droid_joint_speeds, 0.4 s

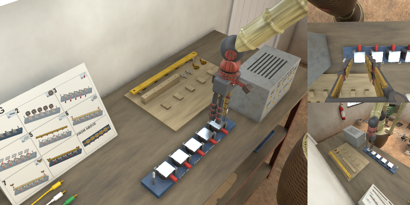R joints -32 -1 31 109 0 40 20, 413 237 947, 0 0 -100, -20 98 0, 44. Torso joints 190. Base. Camera -99 910 1740, 60 -44 -67, -59 -81 0

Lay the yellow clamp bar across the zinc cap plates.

[0.29, 0.24, -0.12, -0.35, 0.01, 0.23, -1.02, 0.67, 0.000, 0.000, 0.000, 0.000]
